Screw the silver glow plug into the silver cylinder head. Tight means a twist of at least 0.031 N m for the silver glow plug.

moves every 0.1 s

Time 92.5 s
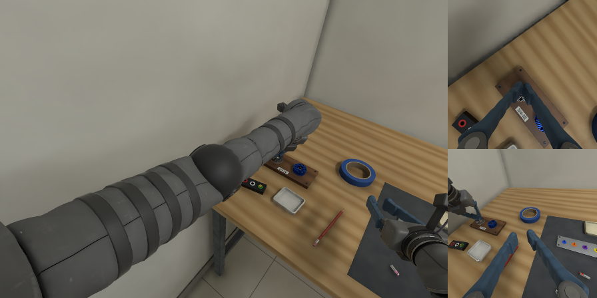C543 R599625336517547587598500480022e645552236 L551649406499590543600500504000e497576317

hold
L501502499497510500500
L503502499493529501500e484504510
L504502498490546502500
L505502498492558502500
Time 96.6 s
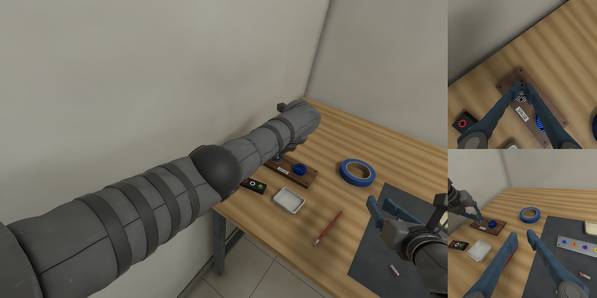C543 R599625336517547587598500480022e645552236 L551649406499590543600500504002e496576317

hold
hold
hold
L501501500497509501500
L503502499493528501500
L504502498490545502500
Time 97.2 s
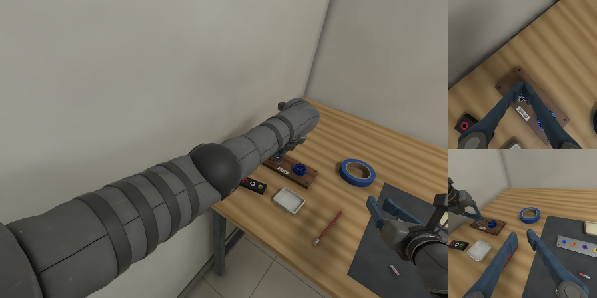C543 R599625336517547587598500480022e645552236 L551649406502591540600501493000e495576318

L505502498492557502500e478499515
L505502497496562501500
L504501496501562498500
L504500496504561494500
L503499496506554492510
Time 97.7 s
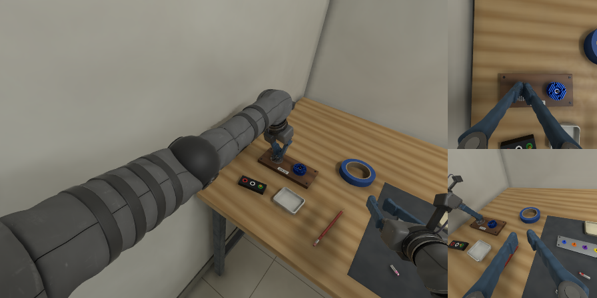C543 R599625336517547587598500480022e645552236 L553649405530593521559499420000e486576324

L502499497505536493506
hold
hold
L501499501500496501500
L499499502497478505500
